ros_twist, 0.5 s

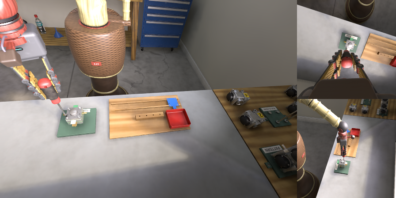R 634 -56 255, -2 2 -100, -38 92 2, 31. Camera 952 172 601, -61 17 -77, 12 98 13

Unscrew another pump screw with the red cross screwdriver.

twist: {linear: {x: 0.006, y: 0.003, z: -0.008}, angular: {x: -0.01, y: -0.01, z: 1.76}}
gripper: {position: 0.022}
